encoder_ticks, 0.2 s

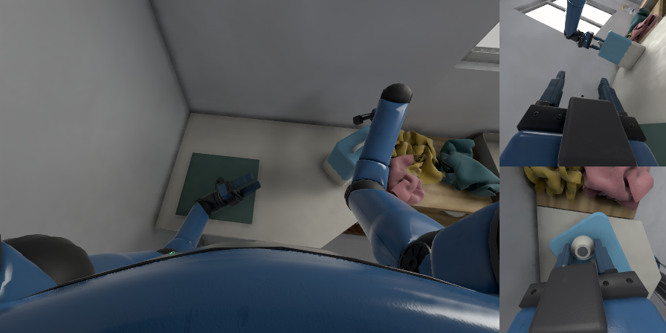R joints 25 29 79 -13 -99 52, 565 -491 211, 5 -26 -96, -98 -18 0, 42. L joints -9 0 51 125 -82 144, 412 -20 152, 33 -87 36, -4 -39 -92, 66. Torso joints 779. Camera 93 -1 904, 45 -1 -89, -2 -100 0
2328,2380,2944,1903,922,2643,42,1947,2049,2631,3469,1111,3681,66,779

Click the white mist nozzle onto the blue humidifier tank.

2329,2379,2948,1907,921,2643,34,1947,2049,2630,3469,1110,3680,66,779
